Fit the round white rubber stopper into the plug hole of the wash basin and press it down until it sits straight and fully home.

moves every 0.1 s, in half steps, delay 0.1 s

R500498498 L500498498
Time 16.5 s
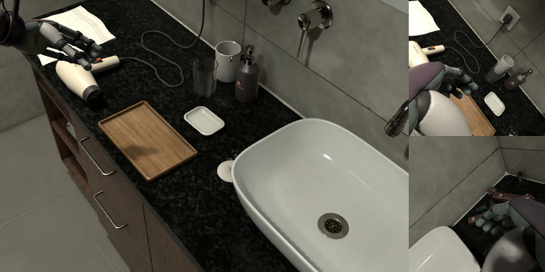C545 R580656325508553584593527475114t515476637i521609641m504609641r487610636l472611618e475581254 L444644450584552485507462408114t515524637i521391641m504391641r487390636l472389618e382584347

Lm500502500
L500498498i498500500m500520499r500512501l500503502
Li496500500m500552482r501549491l498528508
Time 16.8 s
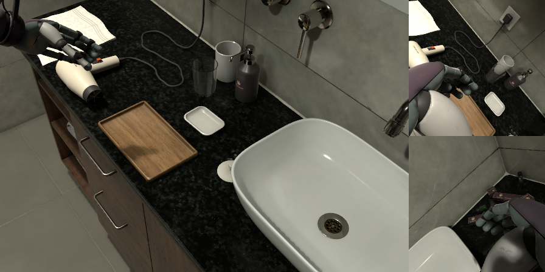C545 R580656325508553584593527475114t515476637i521609641m504609641r487610636l472611618e475581254 L444644450584552485507462408114t515524637i521391641m504393640r487391636l472389618e382584347

Li495500500m502564459r502570464l501567494
Li496500500m503546445r503556438l505573459
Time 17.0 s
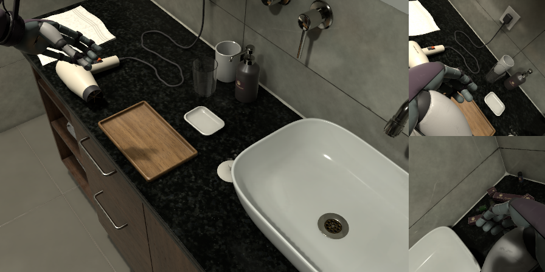C545 R580656325508553584593527475114t515476637i521609641m504609641r487610636l472611618e475581254 L444644450584552485507462408097t515524637i518391641m504434629r488428631l470411625e382584347

R498500498 Lr502525453l506540441
Lr502504476l504509459
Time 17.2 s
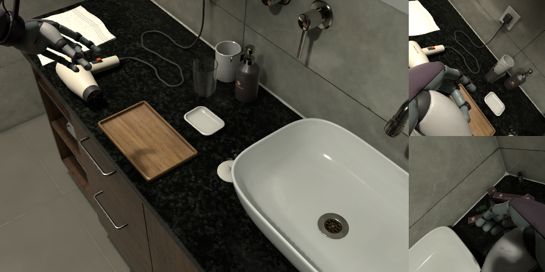C545 R580656325508553584593527475114t515476637i521609641m504609641r487610636l472611618e475581255 L444644450584552485507462408083t515525637i515391641m506464589r490467585l475469593e382584347

Lm500500496r501500492l502498483
Lt500499500i500501500l501499494
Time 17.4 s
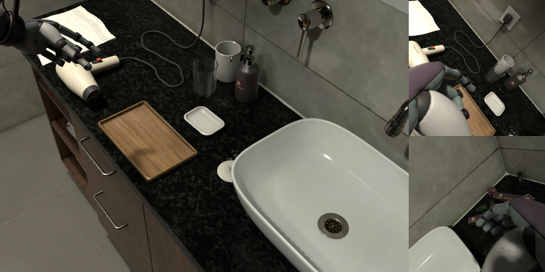C545 R580656325508553584593527475114t515476637i521609641m504609641r487610636l472611618e475581254 L444644450584552485507462408082t515525637i515391641m507465581r491468574l477469567e382584347

L508506496502502500500t500489502i500512500m500500499r500500498
L524518493506504502500t500486502i500512500
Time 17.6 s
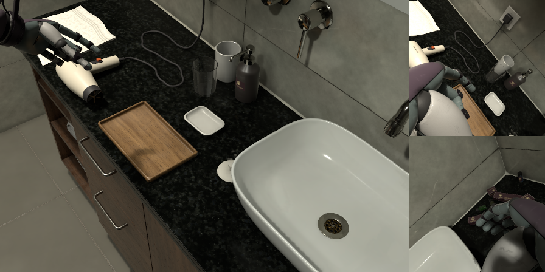C545 R580656325508553584593527475114t515476637i521609641m504609641r487610636l472611618e475581254 L444644450584552485507462408081t515524637i515392641m507465580r491468571l478468564e382584347

L546536491510508506500t500485502i500512500
L566552488516512508500i500512500
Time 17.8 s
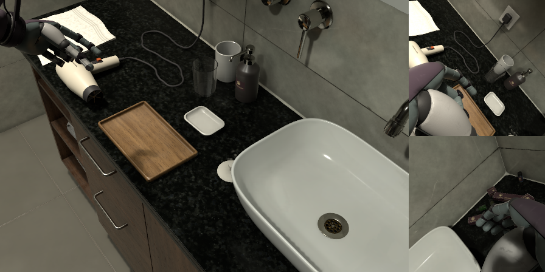C545 R580656325508553584593527475114t515476637i521609641m504609641r487610636l472611618e475581254 L446645449583553484506463407065t515514639i515402641m507465580r491468571l478468563e382584347

L584566488520514511500i500512500
L598578485522516511500i500512500
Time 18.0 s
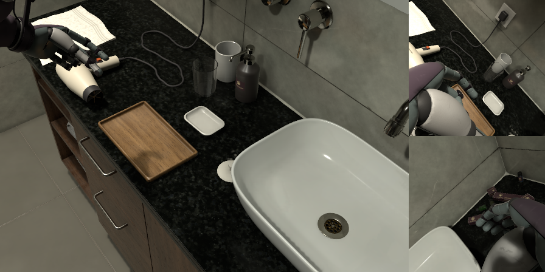C545 R580656325508553584593527475114t515476637i521609641m504609641r487610636l472611618e475581254 L451650449582555484504467406053t515506643i515410641m507465580r491468571l478468563e383584349

L608584483524518513500t500496498i500512500
L612590481526518513500t500491499i500512500
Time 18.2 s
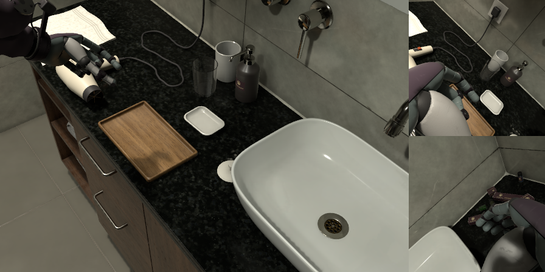C545 R580656325508553584593527475114t515476637i521609641m504609641r487610636l472611618e475581254 L458656448579559484501473404050t515506640i515418641m507465580r491468571l478468563e384584353

L612592481526518513500t500489500i500512500
L611594479528520513500t500489500i500505500
